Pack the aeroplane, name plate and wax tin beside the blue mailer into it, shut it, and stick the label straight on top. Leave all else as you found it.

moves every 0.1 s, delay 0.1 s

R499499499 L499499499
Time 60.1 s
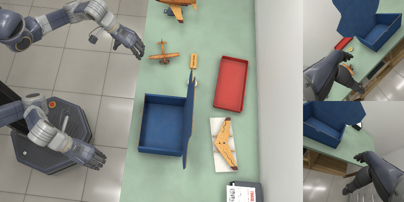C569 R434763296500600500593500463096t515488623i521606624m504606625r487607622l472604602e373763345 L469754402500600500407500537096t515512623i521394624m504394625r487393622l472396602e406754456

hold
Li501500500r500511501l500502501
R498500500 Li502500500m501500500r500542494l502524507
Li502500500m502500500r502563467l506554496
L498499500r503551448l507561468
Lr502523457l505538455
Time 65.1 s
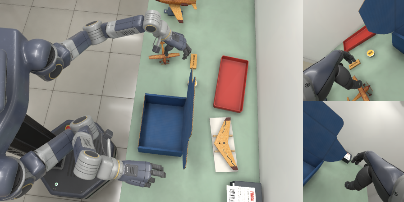C569 R492736274539592496592461490061t515508624i524582626m506585625r490540566l479539560e428759318 L525773410500600499401500511061t515492624i524418626m506415625r490460567l479461560e432757429

R497490493499501495500t500510500i500488500m500488500 L541529516t500497500m500505500
R498496498500500498500t500509500i500494500m500488500 L539528515500500498500t500502500i500501500m501500500
Rt500509500i500495500m500495500 L529521511t500492499i500505499m500504499r500500498l500500499
Rt500503500m500496500 L517511507t500497500i500501500m500501500r500500499l500501500
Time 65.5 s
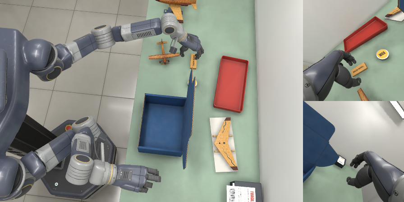C569 R492731271547588495588453490034t515521624i524569626m506570626r490540566l479539560e430758317 L543787417501600499401501512049t515486624i524423626m506422625r490460567l479461560e442755422

Rt500504500 L507503503t500492499i500503499m500505499l500500499
Rt500505499i500496499m500496499r500500499l500500499 Lt500501500i500498500m500500501l500500501
Rt500502500i500500499m500499500l501500500 Li500498500m500499500
Ri500501500
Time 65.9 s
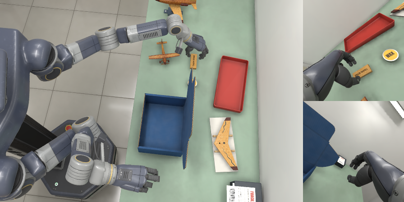C569 R492731271547588495588453490024t515527624i524566626m506566625r490540566l479539560e430758317 L548790419502600499401502512040t515480624i524426625m506425625r490460566l479461559e445754420

hold
hold
L498498499
R498499498 L498498498
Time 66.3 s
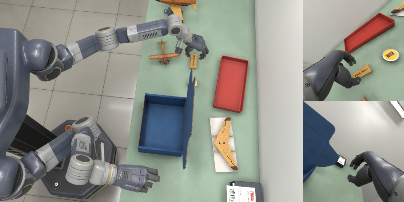C569 R492731271547588495588453490024t515527624i524567626m506566625r490540566l479539560e430758317 L548790419502600499401502511045t515483624i524423625m506423625r490460566l478461560e445754420

hold
hold
hold
Re503505493
Re508515480
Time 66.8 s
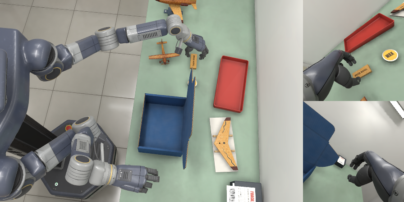C569 R492730271547588495588453490024t515527624i524567626m506566625r490540566l479539560e430757317 L548790419502600499401502511045t515483624i524423625m506423625r490460566l478461560e445754420

Re511521470
R499500498e512521466
Re511518465
Re509516465
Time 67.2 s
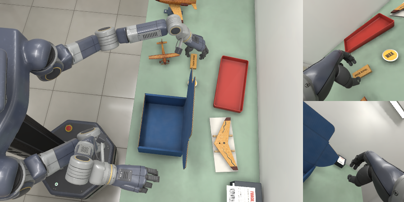C569 R492730270547588494588453490024t515527624i524567626m506566625r490540566l479539560e434765305 L548790419502600499401502511045t515483624i524423625m506423625r490460566l478461560e445754420

Re508513465
Re506510471
hold
hold
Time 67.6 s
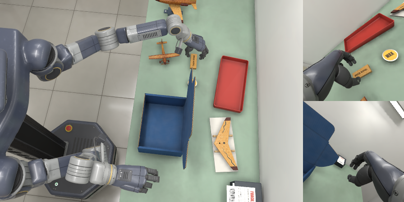C569 R492731270547588494588453490024t515527624i524567626m506566625r490540566l479539560e438771291 L548790419502600499401502511045t515483624i524423625m506423625r490460566l478461560e445754420

hold
L499512500
L499524500
R499500499 L499525500e499507497
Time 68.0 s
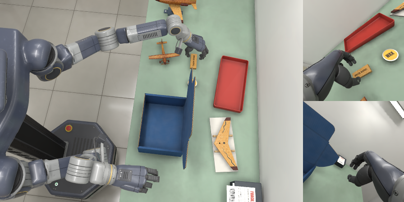C569 R492731271547588495588453490024t515527624i524567626m506566625r490540566l479539560e438771290 L548792419502600500401502511045t515483624i524423625m506423625r490460566l478461560e445755419

L499519499t500496500i500504500m500504500
L499513499t500495500i500505500
L499509499m500505500
Lt500496500i500504500m500504500
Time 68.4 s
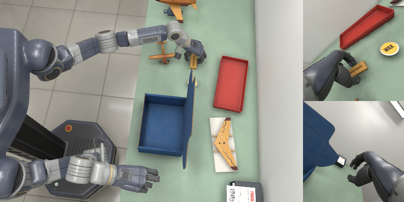C569 R492731271547588495588453490024t515527624i524567626m506566625r490540566l479539560e438771290 L548802420502600500401502511039t515480624i524427625m506426625r490460566l478461560e444758418

Li500504500m500504500
L499501499t500497500i500504500m500504500
Lt500496500i500505500m500504500
Li500504500m500504500
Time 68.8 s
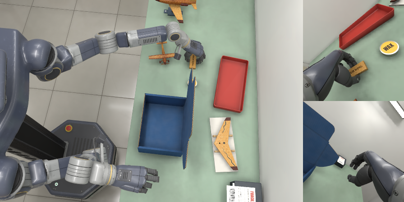C569 R492731270547588495588453490024t515527624i524567626m506566625r490540566l479539560e438771290 L548802420502600500401502511032t515478624i524431625m506431625r490460566l478461560e444758418

L499499499t500499500i500505500m500504500
L499491499i500501500m501500500
L499479499t500493499i499502499m500502499l500500499
L499469499t501486497i499504498m500504498r500500497l501500497
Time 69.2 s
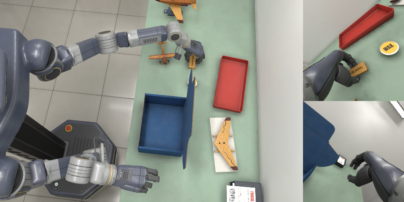C569 R492731271547588495588453490024t515527624i524567626m506566625r490540566l479539560e438771290 L548801420502600500401502511030t515479625i524435626m506434625r490460566l478461560e444758418

L498467499t501484497i499506498m499506498
L498479499i499507498r500500497l501499497
Lt501486497i499508498m500507498r500500497l501499497
L499499499
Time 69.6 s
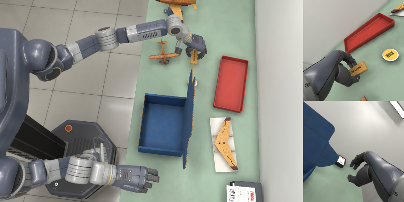C569 R492731270547588495588453490024t515527624i524567626m506566625r490540566l479539560e438771290 L548790419502600500401503511027t515476624i524434625m506433625r490460563l479461557e445754420

Lr500500497l500500498
L497497496
L485490482500500499500r500499497l500500498
L473483467500500497500e480514511
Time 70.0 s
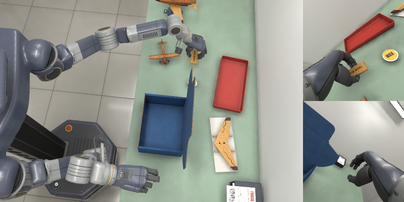C569 R492731271547588495588453490024t515527624i524567626m506566625r490540566l479539560e438771290 L548790419502600499401502511027t515476624i524434625m507434625r490460560l479460554e445754420

L468480460500500497500
L468479459500500497500r500499498l500499498
L469480459
L469480458499500498500
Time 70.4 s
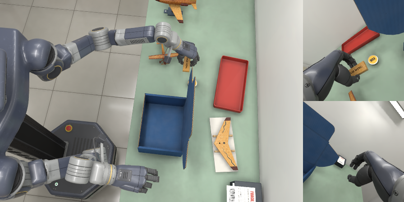C569 R492730271547588495588453490024t515527624i524567626m506566625r490540566l479539560e438771290 L535782403507600500401507511027t515476624i524434625m507434625r490459557l479460552e436761424

L469481457499501497500r499498499l500499499e495506500
L471482457499501497500e499503499
L476486455499500498500e506503494
L482491451500500498500e512502489
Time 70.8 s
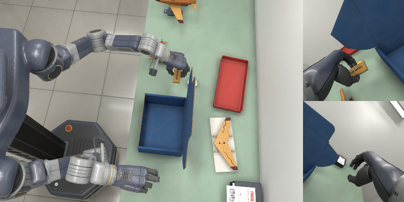C569 R492731271547588495588453490024t515527624i524567626m506566625r490540566l479539560e438771290 L523774385512599499401512512027t515476624i524434625m507434625r490457556l478458551e433764424

L487496448500500498500e516501485
L491499447500500497500e519501481
L492501447e521501478
L493503449499500499500e521499477
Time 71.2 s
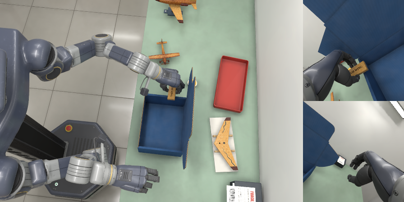C569 R492731270547588495588453490024t515527624i524567626m506566625r490540566l479539560e438771290 L517772363515599499402515511027t515476624i524434625m507434625r490457556l478458550e439765418

L494509455500500501500
L496517464500501503500
L498528475500501506500
L499535486501500508500
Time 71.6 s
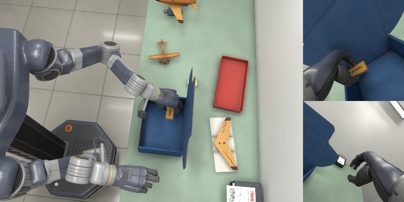C569 R492731270547588495588453490024t515527624i524567626m506566625r490540566l479539560e438771290 L515776343514599499402514512027t515476624i524434625m507434625r490457556l478458550e447765408

L499538494501500507500e497509494
L499537498500500506500e494510498
L500531500500500503500e492510498
L499523500t501489498i500505499m499505498
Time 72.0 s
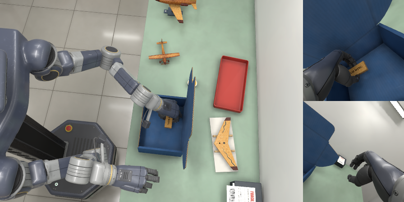C569 R492731270547588495588453490024t515527624i524567626m506566625r490540566l479539560e438771291 L514793339503600500401503512027t515476624i524434625m507434625r490457556l478458550e446770404

L499516500t500496500i500502500m500502500
L499511500t500501500i500499500m500499500
L499506500t500502500i500498500m500498500
Lt500503500i500497500m500497500
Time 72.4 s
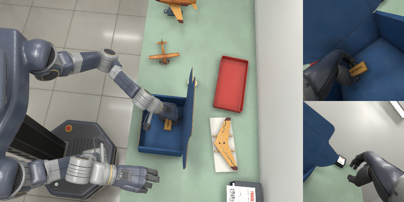C569 R492731270547588495588453490024t515527624i524567626m506566625r490540566l479539560e438771290 L514801339502600500401502512029t515478625i524434625m507433626r490457556l478458550e442773404

Lt500504500i500496500m500496500
Lt500507500i500493500m500492500r500502504l501502504
Lt500507500i500493500r500501504l500501503
Lt500507500r500502507l501502506
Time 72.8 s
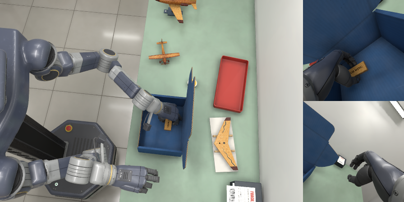C569 R492731270547588495588453490024t515527624i524567626m506566625r490540566l479539560e438771290 L515802339502600500401502512037t515481624i524429625m507428625r490457556l478459551e442774404

Lm500499500r500500504l500501503
Lr500500504
Lr500500502l500500502
Lt500501500r500500502l501500502
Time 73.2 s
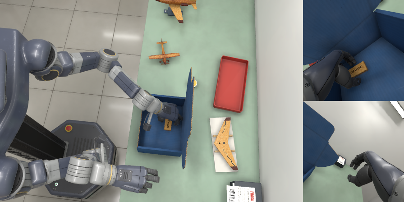C569 R492731270547588495588453490024t515527624i524567626m506566625r490540566l479539560e438771290 L515802339502600500401502512048t515486624i524424625m506424625r490459563l478461556e442774404

Lt500500499r500500502
L499497500t500499500l501500502
L499485500t500498500r500501501
L499470500500500499500t500497500
L499460500500500496500t500497500e513484502
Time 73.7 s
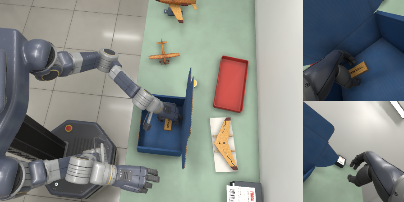C569 R492731270547588495588453490024t515527624i524567626m506566625r490540566l479539560e438771290 L515799339502600499401502512047t515486624i524424625m506424625r490459566l479461559e443773404

L498455501500500494500t500503500i500495500m500495500e512483505
L497457507499500493500t500508500i500491500m500491500e506487508
L495462514499500492500e499492512
L494472525499500494500e490497517
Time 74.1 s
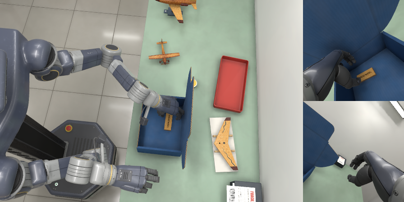C569 R492731270547588495588453490024t515527624i524567626m506566625r490540566l479539560e438771291 L514781340510599499401510512053t515487624i524419625m507419626r490460566l479461560e447766406

L493483536500500497500e483501522
L493493545500500500500e476504525
L492499550500500502500e472506525
L492501552501500503500e471505523
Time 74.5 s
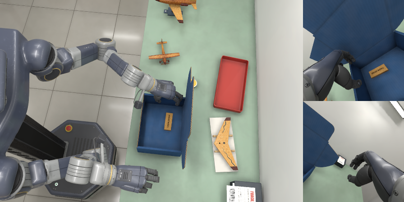C569 R492731270547588495588453490024t515527624i524567626m506566625r490540566l479539560e438771291 L512772356516599498402516512062t515492624i524415625m507415625r490460566l479461560e440767415

L492502551501500504500e473503519
L497503547500500504500e477501515
L504505541500500503500e484499511
L514509531501500503500
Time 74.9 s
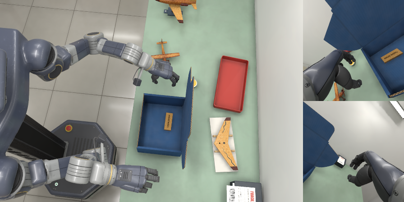C569 R492731271547588495588453490024t515527624i524567626m506566625r490540566l479539560e438771290 L509774378511599498401511512062t515492624i524415625m507415625r490460566l479461560e427768424

L525512520501500504500
L537515509501500504500
L545517501501500503500
L548519497501499502500
